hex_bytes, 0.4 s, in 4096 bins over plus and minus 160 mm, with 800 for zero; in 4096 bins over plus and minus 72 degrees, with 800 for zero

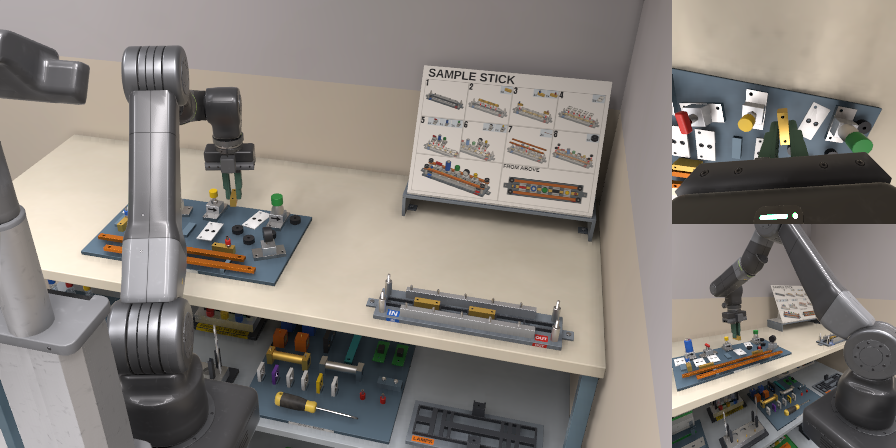R -249 860 1476, 0 100 0, 100 0 1, 13. Base. Camera 933, -1 54 84, 100 1 0

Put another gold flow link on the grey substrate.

59CB0E5D07FF8026F1FFC800800800
